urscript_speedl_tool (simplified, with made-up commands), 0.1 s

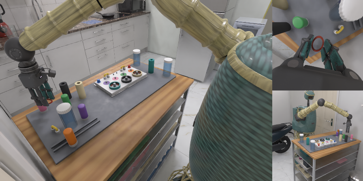R -419 416 505, -1 100 0, -9 0 -100, 35. Base. Camera 546, -1 60 80, 100 2 0

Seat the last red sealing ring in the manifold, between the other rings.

speedl(in_tool([0.161, -0.162, -0.056, 0.05, 0.01, -0.11]), a=5)
rq_move(177)
set_base([0.000, 0.000, 0.00])
